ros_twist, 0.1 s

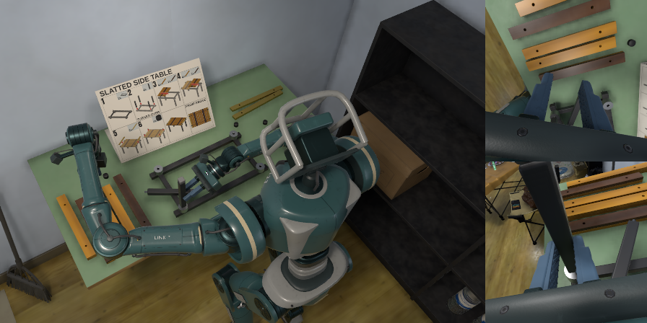R 347 215 130, 0 91 -41, 100 0 1, 19. L 459 456 274, -1 0 -100, 87 -49 -1, 33. Base. Camera -361 558 1416, 45 -37 -81, -55 -83 7

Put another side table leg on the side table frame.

right_twist: {linear: {x: 0.002, y: 0.001, z: -0.023}, angular: {x: 0.00, y: 0.00, z: 0.00}}
right_gripper: {position: 0.000}
left_twist: {linear: {x: 0.000, y: 0.000, z: 0.000}, angular: {x: 0.00, y: 0.00, z: 0.00}}
left_gripper: {position: 0.033}
cmd_vel: {linear: {x: 0.000, y: 0.000}, angular: {z: 0.00}}
